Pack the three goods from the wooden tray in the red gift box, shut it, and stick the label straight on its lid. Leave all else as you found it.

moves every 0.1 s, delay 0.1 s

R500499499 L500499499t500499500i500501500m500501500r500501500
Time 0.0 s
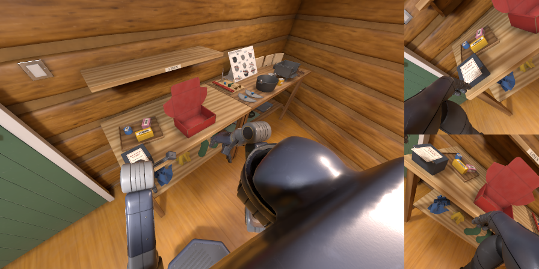C546 R521626343500600500435500576096t515488623i521606624m504606625r487607622l472604602e549634279 L446627312500600500565500424096t515512623i521394624m504394625r487393622l472396602e470627234 E460545

R501498504501499501500 L496499495501501500500t500491501i500509501m500509500r500509500l500507504
R502496512503497504500 L490499489502503501500t500489501i500513501m500512500r500512500l500509505
R503492525506494507500 L481498479504506502500t500485501i500514501m500512500r500512500l501509504
R506488539509491511500 L471497468506509502500t500494500i500505500m500510500r500510500l501508503
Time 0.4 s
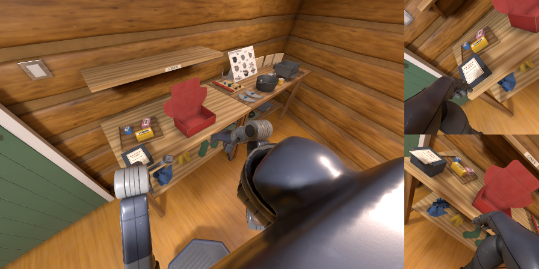C546 R521625348496600502433495574096t515488623i521606624m504606625r487607622l472604602e551633281 L443626309499600502562502422083t515503624i521406625m504404625r488403622l472403606e469628232 E460545

R508486547510489513500 L463497460507511503500t500495500i500504500m500505500r500505500l500502501
R508486550511488514500 L459498457507512503500i500499500m499500500r500504500l500503501
R506488542509490512500 L459497456507512503500t500489500i500505500m500501500l500502501
R505491529507494508500 L459497456507512504500t500499500i500499500m500501500
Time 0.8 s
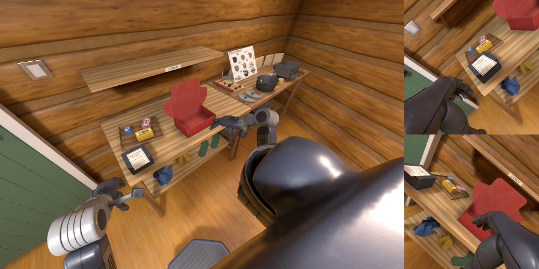C546 R523619369476596514425472560096t515488623i521606624m504606625r487607622l472604602e559628291 L427625292496599513548513413071t515496624i521410626m504409625r488411622l472408608e460635216 E460545

R503495515504497504500 L458497456508512504500t500492500i500504500m500504500
R501498504 L458497455508513503500t500504500i500500499m500502500
L460497457507513503500i500501500m500501500
L463498461507512503500i500499500
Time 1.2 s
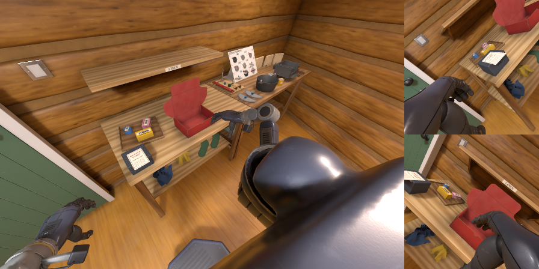C545 R524617375470594517424466555096t515488623i521606624m504606625r487607622l472604602e562626296 L408624273494597525530526408064t515491625i521413625m504412625r488411622l472409609e456636200 E460545

L471498469506510503500
L480498478505507502500
R500499499 L490499488502504501500e496499522
L497499495
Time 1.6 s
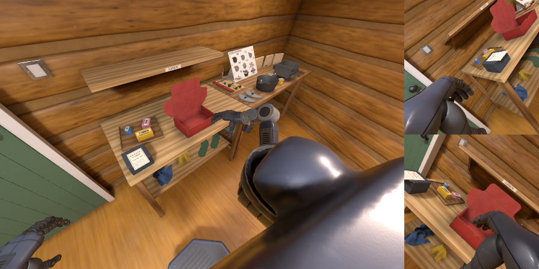C546 R524617375470594517424466555096t515488623i521606624m504606625r487607622l472604602e562626295 L397623262494594534518535408067t515494624i521412625m504412625r488411622l472409609e456636208 E460545

hold
L500500499500500500500
L500500499
hold
hold
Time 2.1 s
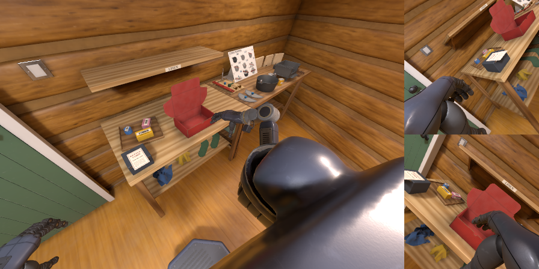C546 R524617375470594517424466555096t515488623i521606624m504606625r487607622l472604602e562626295 L396623261494594534517534408067t515494624i521412625m504412625r488411622l472409609e455636211 E460545

hold
R500499498
hold
R500499498 L500500498
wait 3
B504496500
B509489500
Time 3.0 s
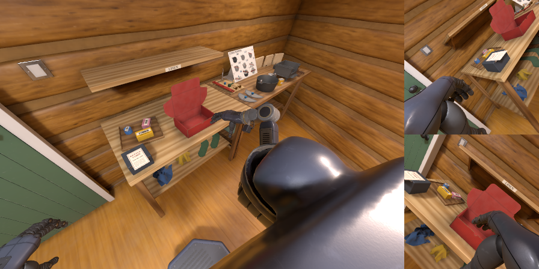C546 R524617375470594517424466555096t515488623i521606624m504606625r487607622l472604602e562626295 L397623261494594534517534408067t515494624i521412625m504412625r488411622l472409609e455636211 E460545

B516482501
B522476501
B527470500
B531464500
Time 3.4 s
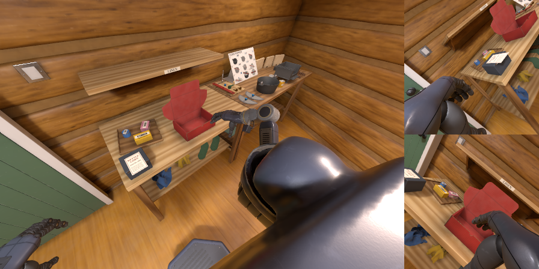C545 R524617376470594517424465555096t515488623i521606624m504606625r487607622l472604602e562626296 L396623262494594534517535408067t515494624i521412625m504412625r488411622l472409609e455636212 E460545

B536459501
B539455502
B542453501
B544451501
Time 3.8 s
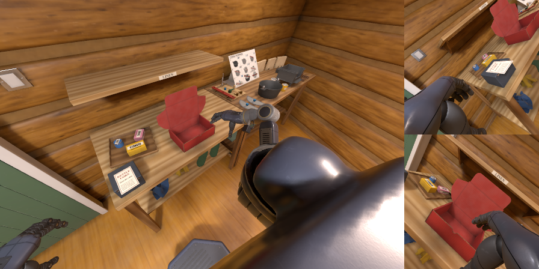C545 R524617375470594517424466555096t515488623i521606624m504606625r487607622l472604602e562626296 L396623261494594534517534408067t515494624i521412625m504412625r488411622l472409609e455636212 E460545

B545449501
B545448501
B544449501
B543451501
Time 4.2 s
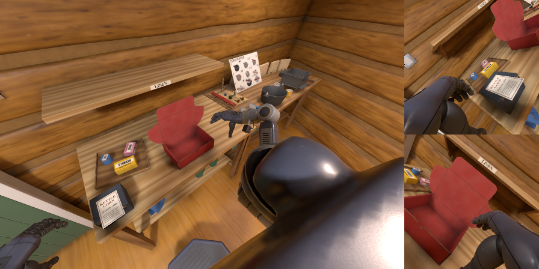C546 R524617375470594517424466555096t515488623i521606624m504606625r487607622l472604602e562626295 L397623261494594534517534408067t515494624i521412625m504412625r488411622l472409609e455636211 E460545

B541454501
R499498497501500500500 B538458501
B534462501
B529467501
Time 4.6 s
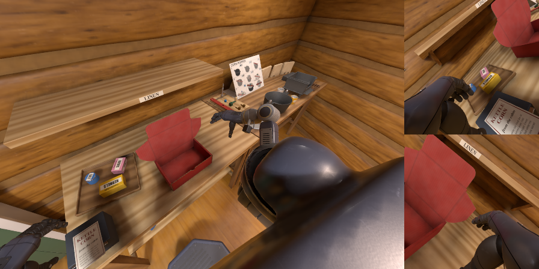C546 R524617375470594517424465555096t515488623i521606624m504606625r487607622l472604602e562626294 L396623261494594534517534407067t515494624i521412625m504412625r488411622l472409609e455636210 E460545

B524473501
B518479501
B513485500
B507492500
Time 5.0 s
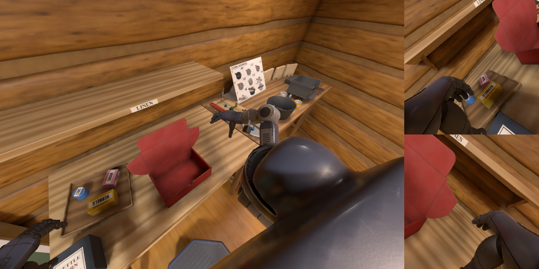C546 R524617374470594517424465555096t515488623i521606624m504606625r487607622l472604602e562626294 L396623260494594534517534407067t515494624i521412625m504412625r488411622l472409609e455636210 E460545

hold
hold
hold
hold
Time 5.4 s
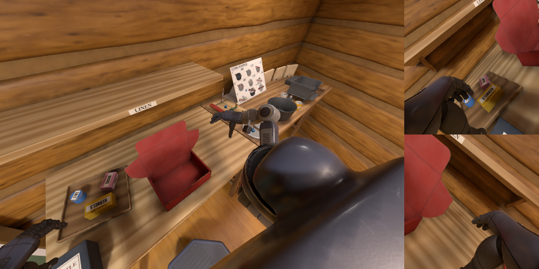C546 R524617375470594518424465555096t515488623i521606624m504606625r487607622l472604602e562626295 L396623261494594534517534408067t515494624i521412625m504412625r488411622l472409609e455636211 E460545

hold
hold
hold
hold
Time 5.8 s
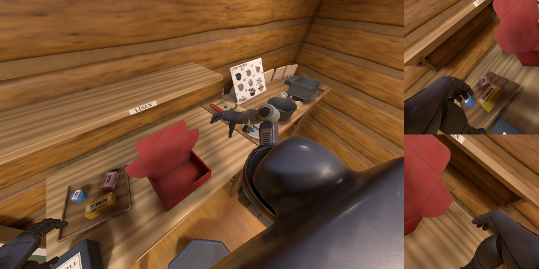C546 R524617375470594517424465555096t515488623i521606624m504606625r487607622l472604602e562626295 L396623261494594534517534408067t515494624i521412625m504412625r488411622l472409609e455636211 E460545

E502500
E518503
E547508
E581513
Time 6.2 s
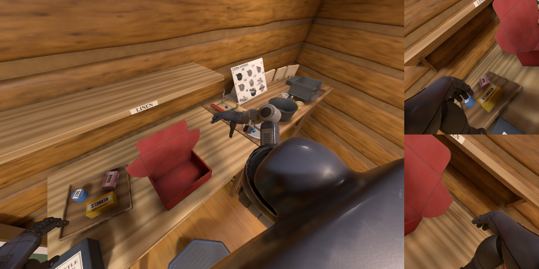C546 R527617375470594518425465556096t515488623i521606624m504606625r487607622l472604602e563626294 L397623263495594534515534407067t515494624i521412625m504412625r488411622l472409609e455636212 E461545

E609517
E625520
E625520
E609518
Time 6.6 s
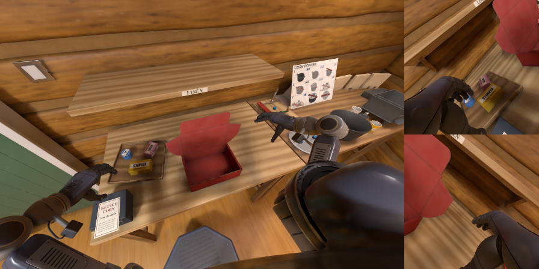C549 R583616353480594528454465582096t515488623i521606624m504606625r487607622l472604602e584625264 L420622302509594533477534409067t515494624i521412625m504412625r488411622l472409609e452634232 E484549

E578513
hold
hold
hold
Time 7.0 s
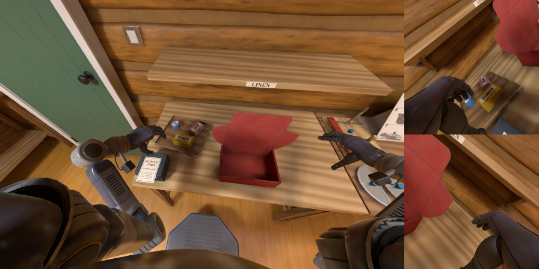C553 R624614312492594534488465593096t515488623i521606624m504606625r487607622l472604602e591623230 L454620328521594527444534425067t515494624i521412625m504412625r488411622l472409609e457633251 E507553

hold
hold
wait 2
L501502505499500501500t500497500i500501500m500501500r500501500l500501500
L502504513498500501500t500493500i500504500m500502500
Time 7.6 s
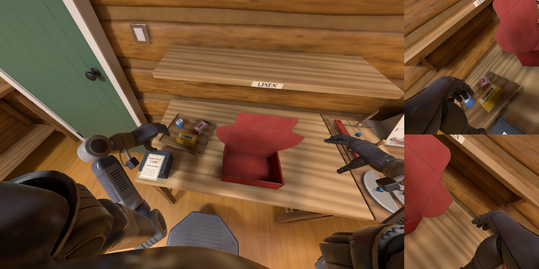C553 R626614310493594534490465593096t515488623i521606624m504606625r487607622l472604602e591623228 L456620329521594527442534426067t515494624i521412625m504412625r488411622l472409609e457633252 E508553

L505507524497500502500t500497500i500502500m500501500
L507511534495500504500t500501500i500499500
L508513542494500505500i500498500
L509514546494500506500i500499500
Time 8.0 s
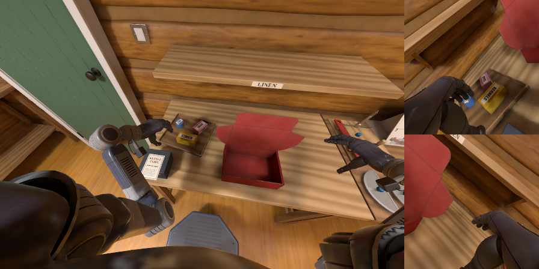C553 R626614310493594534490465593096t515488623i521606624m504606625r487607622l472604602e591623228 L458624340518596522441528424062t515491624i521414625m504414625r488412622l472411609e464631264 E508553

L509515547494500506500
L509515547494500506500t500501500e512482536
L510515548494500506500e510480535
L510515547494500505500e506479534
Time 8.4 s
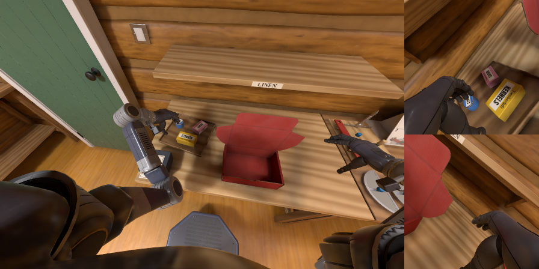C553 R626614310493594534490465593096t515488623i521606624m504606625r487607622l472604602e591623228 L462631360509599511439515423064t515493624i521413625m504413625r488412622l472411609e470624280 E508553

L509514543495500505500e503479531
L508512538495500505500
L505509528497500503500
L502506517499500501500
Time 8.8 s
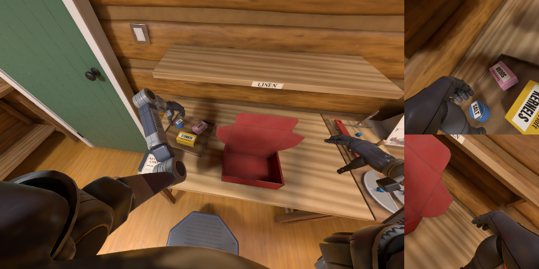C553 R625614310493594534490465593096t515488623i521606624m504606625r487607622l472604602e591623228 L466637379501600501437502422065t515493625i521413625m504413625r488412622l472410609e471614294 E508553

L501503507500500501500
R499499499
hold
hold
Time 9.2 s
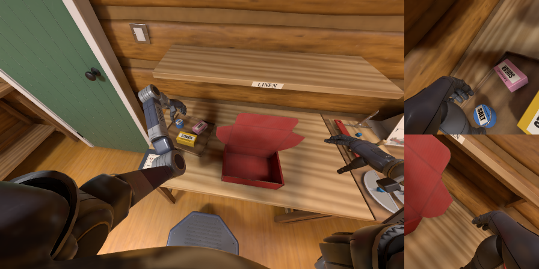C553 R625614309493594534490465593096t515488623i521606624m504606625r487607622l472604602e591623228 L467638384499600500437499422065t515493624i521413625m504413625r488412622l472410609e471612297 E508553

L499503499
L499508498500499499500
L498513498
L498516498
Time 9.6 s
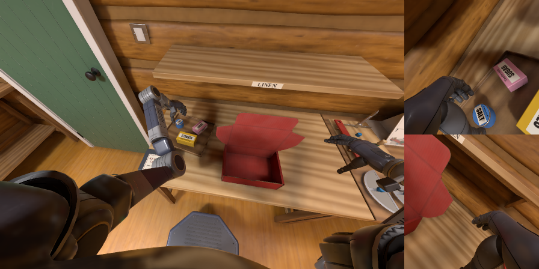C553 R626614310493594534490465593096t515488623i521606624m504606625r487607622l472604602e591623228 L467640383500600500438500422065t515493624i521413625m504413625r488412622l472410609e471613296 E508553

L499518498
L500518499t500496500i500504500m500504500r500504500l500506500
L499513499t500489500i500512500m500512500r500512500l500513500
L499508499t500489500i500512500m500512500r500512500l500513500
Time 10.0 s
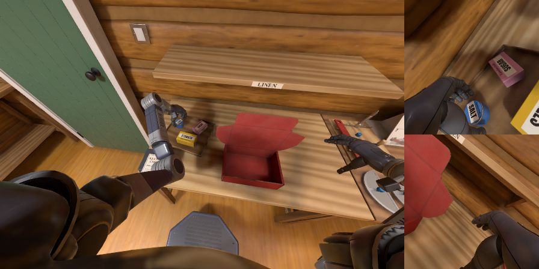C553 R626614310493594534490465593096t515488623i521606624m504606625r487607622l472604602e591623228 L467648383500600500438500422064t515493625i521414625m504414625r488413622l473412609e470615294 E508553

L499504499t500490500i500510500m500507500r500510500l500505500
Lt500495499i500502499m500501499r500505500l500503500
L499500499t501488498i500504499m500502499
Lt501480495i500508498m500505498
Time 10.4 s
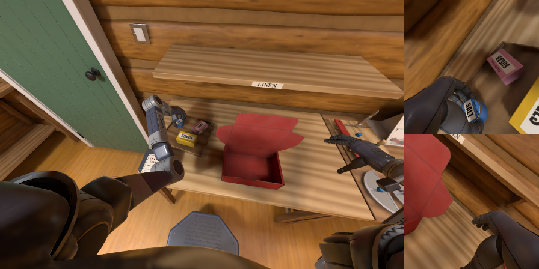C553 R626614310493594534490465593096t515488623i521606624m504606625r487607622l472604602e591623228 L466650383500600500438500422043t515483625i521425625m504424625r488426622l472423609e469615294 E508553

Li500510499m500506499
Lt501480496i499513498m501510499r500503500l500503500
L499498499i499514498m501511498r500504500
L499494499l500503500
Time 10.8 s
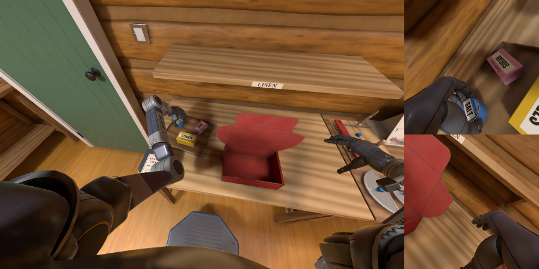C553 R626614310493594534490465593096t515488623i521606624m504606625r487607622l472604602e591623228 L466650383500600500438500422040t516479624i521425625m504423625r488428622l472426609e469616294 E508553

L500487499t501479495
L501477496500501500500t501482496i499510498m500508498
L502470491500502500500t500486498i499508499m500507499
L504472480500504500500t500484497i499509498m500507498
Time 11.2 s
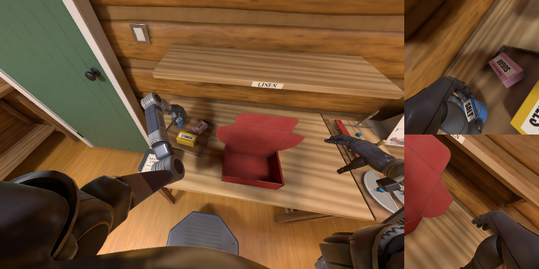C553 R626614310493594534490465593096t515488623i521606624m504606625r487607622l472604602e591623228 L467645382500600500437500422040t515481624i521426625m504425626r488431622l472429609e470615294 E508553

L508477469500507499500t501482496i500510498m501508498e508506489
L512484458500509499500t501481496e508511481
L513489451500510500500t501482496
L514491449499511500500
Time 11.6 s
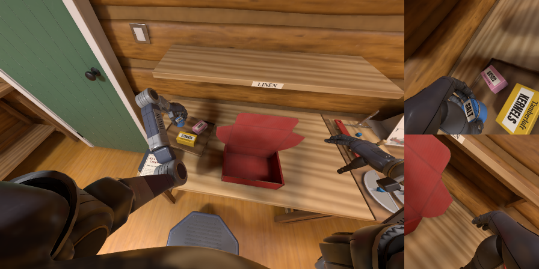C553 R626614309493594534490465593096t515488623i521606624m504606625r487607622l472604602e591623228 L471635370501600501430501428040t515481624i522426625m504425626r488431622l472429609e473617289 E508553

L514491448499511500500t501483496i499509498
L514491448499511500500
L514491448499511500500t501483497
L515491448499511499500t501482496
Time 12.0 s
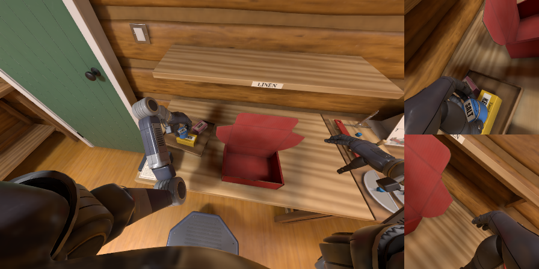C553 R626614310493594534490465593096t515488623i521606624m504606625r487607622l472604602e591623228 L477631348500600501420500440040t515481624i521426625m504425626r488431622l472429609e472624277 E508553

L515492449499511499500t501481496i499510498e495510473
L518493453499512500500e496507476
L524493459499512500500e493506480
L534495469499512500500e496504487
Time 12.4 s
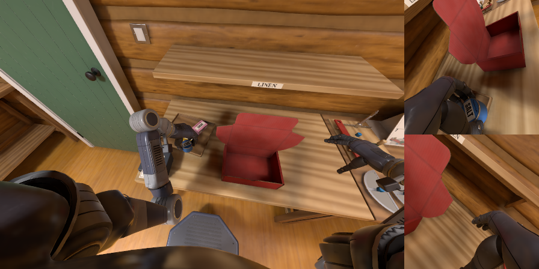C553 R626614310493594534490465593096t515488623i521606624m504606625r487607622l472604602e591623228 L485627327500600500411500455040t515481624i521426625m504425626r488431622l472429609e469629265 E508553

L542497477499513500500e503501493
L548498484500513499500e509498498
L551499487500513499500e513496501
L551499488500513499500e516495503
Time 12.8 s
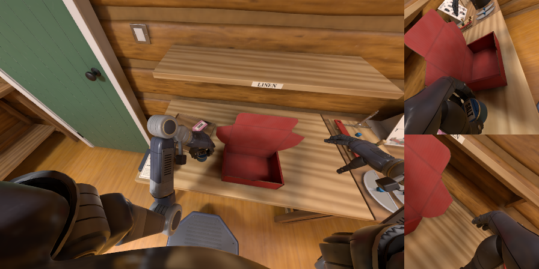C553 R626614310493594534490465593096t515488623i521606624m504606625r487607622l472604602e591623228 L503626316500600500404500473040t515481624i521426625m504425626r488431622l472429609e470630261 E508553

L551498488500513500500e518493504
L551498488500513500500e520492505
L551498488500513499500e521491504
L551499488500512499500
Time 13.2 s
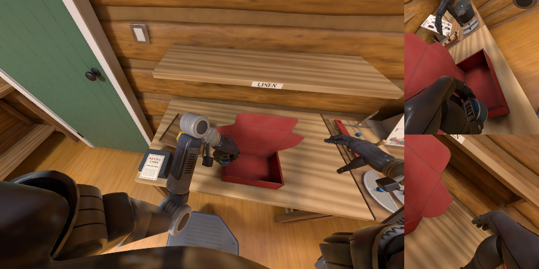C553 R625614310493594534490465593096t515488623i521606624m504606625r487607622l472604602e591623228 L526625311499600500400499492040t515481624i521426625m504425626r488431622l472429609e477627263 E508553

L550500489500512499500
L542507490500511499500
L533515492500508499500
L520526495500505499500
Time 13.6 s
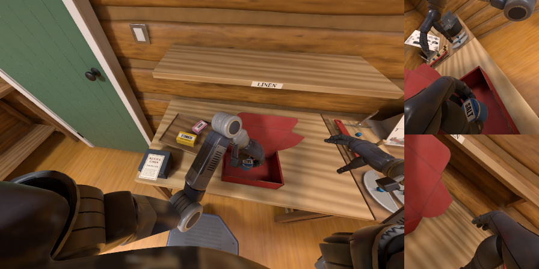C553 R625614310493594534490465593096t515488623i521606624m504606625r487607622l472604602e590623228 L547627306499600499401499511040t515481624i521426625m504425626r488431622l472429609e486622265 E508553

L508534497
L501537499501501499500
L499535499
L498528499
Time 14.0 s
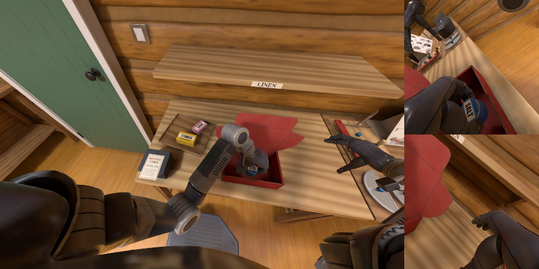C553 R625614310493594534490465593096t515488623i521606624m504606625r487607622l472604602e590623228 L553640305500600499401500516040t515481624i521426625m504425626r488431622l472429609e483624263 E508553

L498521499e495504494
L499512500
L499506499t500486498i500508499m500506499
Lt500495500i500503500m500502500
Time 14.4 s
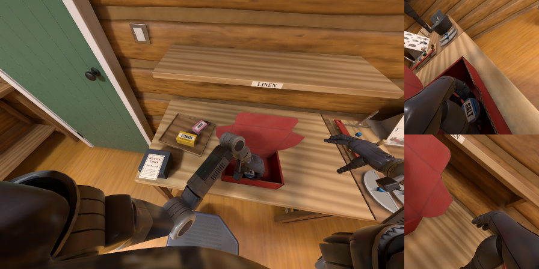C553 R625614310493594534490465593096t515488623i521606624m504606625r487607622l472604602e591623228 L553650305500600500401500516040t515481624i521426625m504425626r488431622l472429609e479626260 E508553

Lt500501500i500499500m500499500r500499500l500499500
Lt500502500i500498500m500498500r500497500l500497500
Lt500503500i500497500m500497500r500496500l500496500
Lt500504500i500496500m500496500r500495500l500495500
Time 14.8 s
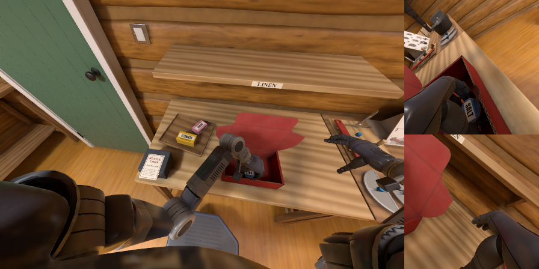C553 R625614310493594534490465593096t515488623i521606624m504606625r487607622l472604602e591623228 L553651305500600500401500516044t515483624i521424625m504423626r488430622l472428609e479626260 E508553

Lt500506500i500494500m500495500r500489500l501491500
Lt500504500r500490500
hold
Ll500497500
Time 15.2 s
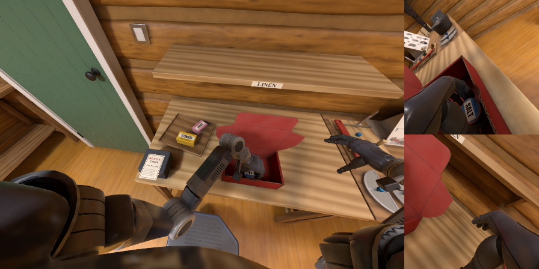C553 R625614310493594534490465593096t515488623i521606624m504606625r487607622l472604602e591623228 L553651305500600500401500516055t515488624i522419625m504418626r488419622l473418609e479626260 E508553

hold
hold
hold
L499494500
L499487500
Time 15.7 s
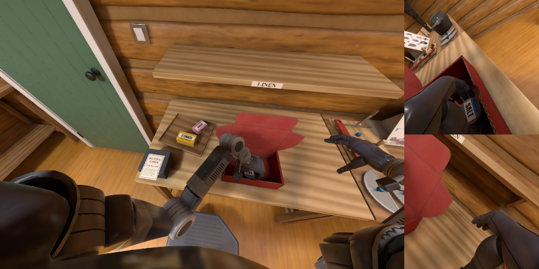C553 R625614310493594534490465593096t515488623i521606624m504606625r487607622l472604602e591623228 L553650305500600500401500516056t515489624i522418625m504418626r488417622l473415609e479626260 E508553

L499477499
L498469499
L495464500500499500500
L490466501500497500500t500504500i499496500m500496500r500496500l500496500
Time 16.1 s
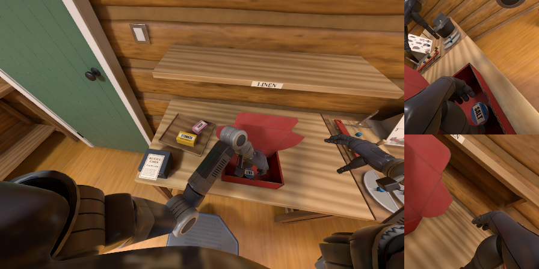C553 R625614310493594534490465593096t515488623i521606624m504606625r487607622l472604602e591623228 L553640305500600500401500516056t515489624i522418625m504418626r488417622l473415609e482625262 E508553

L480475504501493500500t500508500i499491500m500491499r500491500l500494499
L468486506502489500500t500508500r500492500
L457496508502486499500i500495500
L451502510503484499500l500499500e473513486
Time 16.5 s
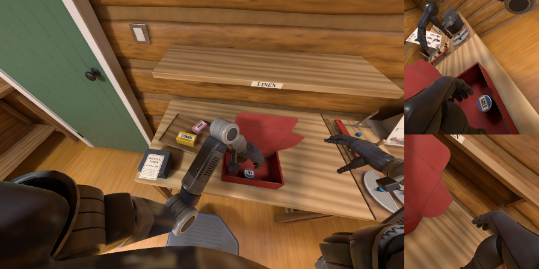C553 R625614310493594534490465593096t515488623i521606624m504606625r487607622l472604602e590623228 L542630308501600502400501503071t515496625i521410626m503409625r488409622l473410608e481625263 E508553

L449504510503483500500e471512484
L449504510503483500500e470511485
L449505511503483500500l500499500
L450505511503483500500
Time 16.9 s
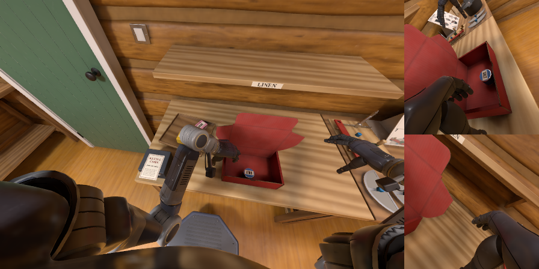C553 R625614310493594534490465593096t515488623i521606624m504606625r487607622l472604602e591623228 L520632313501600507403503477074t515497625i521409626m503409625r488409622l473409608e468631256 E508553

L453505514504482499500l500498500
L457505518504481499500
L464504525504479500500
L470504531504478500500
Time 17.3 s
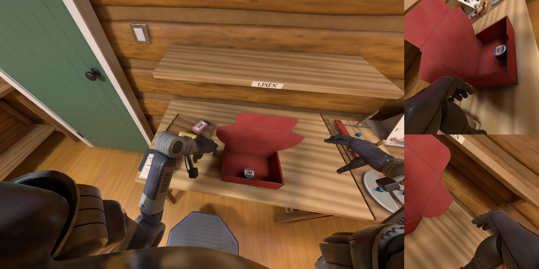C553 R626614310493594534490465593096t515488623i521606624m504606625r487607622l472604602e591623229 L501635320499599512413506451074t515498624i521409626m503409625r488409622l473409608e455633250 E508553

L475504536504477499500
L477504538505477499500
L478504539505477499500
L478504539505476499500
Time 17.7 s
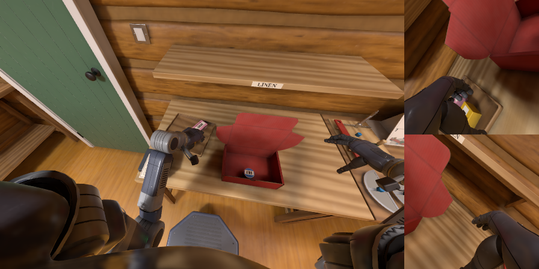C553 R626614310493594534490465593096t515488623i521606624m504606625r487607622l472604602e591623228 L490636337495598518435510424074t515498624i521409626m503409625r488409622l473409608e455633250 E508553

L479504537505478500500
L482503533504481500500
L487502523503486500500
L492501514503491500500e510498503
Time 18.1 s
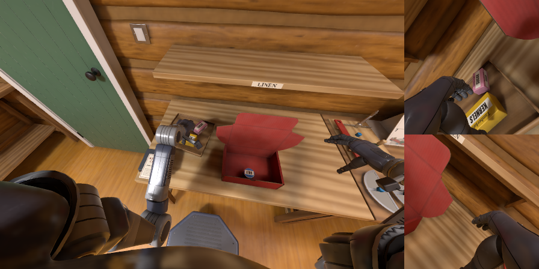C553 R626614310493594534490465593096t515488623i521606624m504606625r487607622l472604602e591623228 L481638352490597521462515409074t515498624i521409626m503409625r488408622l473409608e461633254 E508553

L496500506502495500500e506499501
hold
hold
hold
L499504499
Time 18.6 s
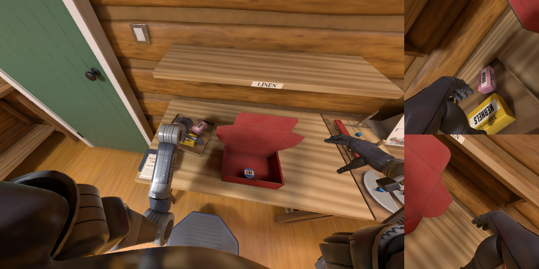C553 R625614310493594534490465593096t515488623i521606624m504606625r487607622l472604602e591623228 L480638355489597522468517407074t515498624i521409626m503409625r488408622l473409608e463632255 E508553

L499508499
L499513499
L499517499
L499518499
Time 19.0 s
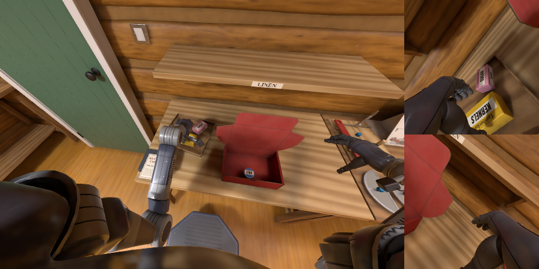C553 R625614310493594534490465593096t515488623i521606624m504606625r487607622l472604602e591623228 L480642355489597522468517407074t515498624i521409626m503409625r488408622l473409608e461632253 E508553

L499517499t500496500i500503500m501504500r500504500l500505501
L499513499t500488500i500511500m501512501r500512500l500512501
L499510499i500511500m500512501
Lt500489500i500511500m500510500r500510500
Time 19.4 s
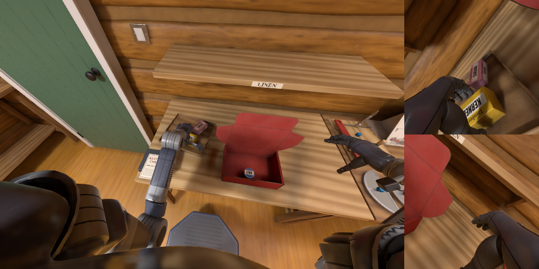C553 R626614310493594534490465593096t515488623i521606624m504606625r487607622l472604602e591623228 L480649355489597522468517407065t515493625i521413626m504413625r488413622l473415610e457633251 E508553

Lt500498500i500501500m500500499r500501500l499500499
Lt500493499i500501499m500500499r500501500
Lt501487498i500503499m500501499r500502500
Lr500502500
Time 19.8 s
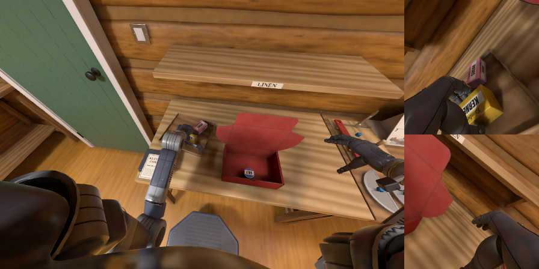C553 R626614310493594534490465593096t515488623i521606624m504606625r487607622l472604602e591623228 L480650355489597522468517407054t515488625i521419625m504419625r487419622l472421609e457633250 E508553

Lt500487499i500507500m500506500l500503500
Li500508500
L499494500
L499487499500501500500
